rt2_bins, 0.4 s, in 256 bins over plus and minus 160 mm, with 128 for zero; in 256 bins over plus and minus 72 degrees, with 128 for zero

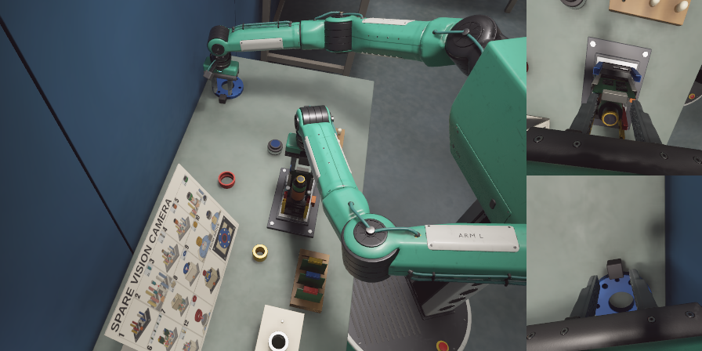R 606 -677 58, 0 1 -100, 92 -40 0, 42. L 439 -245 147, -1 -3 -100, -91 41 0, 46. Base. Camera 724 383 1115, -14 -54 -83, -98 21 3

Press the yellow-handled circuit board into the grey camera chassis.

0 128 128 128 128 128 128 158 135 188 145 129 128 128 135 128 128 128
